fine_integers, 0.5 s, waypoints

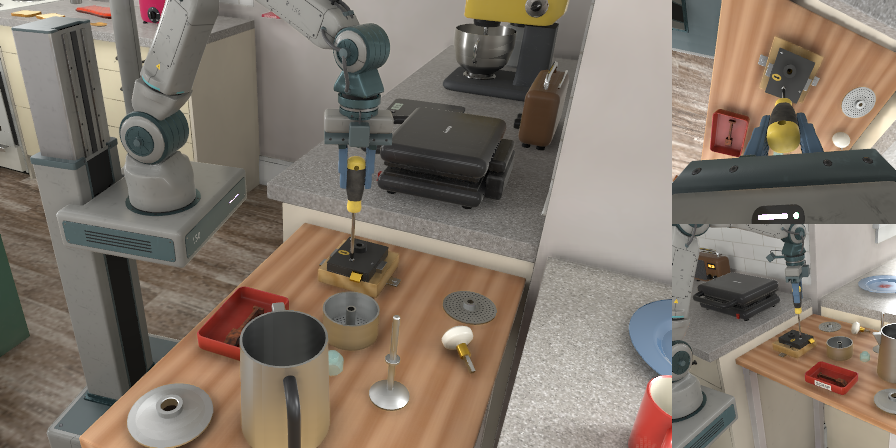R 537 -149 1055, 1 -3 -100, 96 28 0, 31. Base. Camera 737 -1060 1493, -22 84 -49, 96 26 3
53665,-14945,105547,18671,25004,-256,3140,0,0,0

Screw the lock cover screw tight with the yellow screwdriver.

53637,-14873,105236,28859,12166,-401,2185,-6,0,0
